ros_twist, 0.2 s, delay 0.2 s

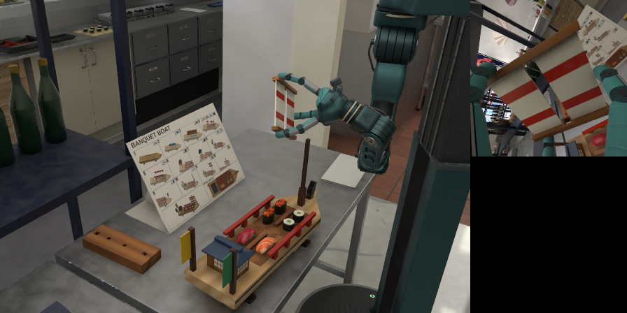R 368 122 401, 91 -34 -24, -21 13 -97, 148, tips 0 -89 149, 69 40 153, -75 43 150. Base. Camera 449 1231 831, 4 -89 -46, -100 -6 2

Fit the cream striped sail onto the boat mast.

twist: {linear: {x: -0.106, y: -0.061, z: -0.025}, angular: {x: -1.01, y: 0.07, z: -0.27}}
gripper: {position: 0.138}
thumb: {thumb_x: 0.000, thumb_y: 0.000, thumb_z: 0.000}
index: {index_x: 0.000, index_y: 0.000, index_z: 0.000}
middle: {middle_x: 0.000, middle_y: 0.000, middle_z: 0.000}
cmd_vel: {linear: {x: 0.000, y: 0.000}, angular: {z: 0.00}}
